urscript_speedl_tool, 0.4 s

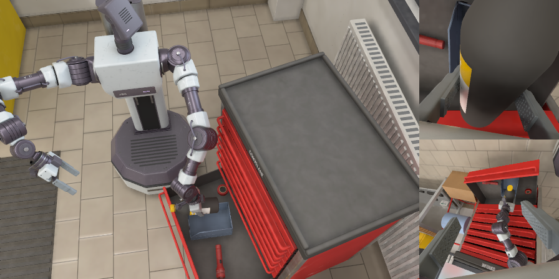R -544 1334 603, 61 76 -22, -19 41 89, 102. L -66 1751 655, 21 97 8, -12 -5 99, 74. Camera 2186, -1 86 51, 100 1 0

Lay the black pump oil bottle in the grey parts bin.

speedl(in_tool([0.009, 0.008, 0.011, 0.00, 0.00, 0.00]), a=5) # right
rq_move(5) # right
speedl(in_tool([0.003, -0.002, 0.015, 0.00, 0.00, 0.00]), a=5) # left
rq_move(97) # left
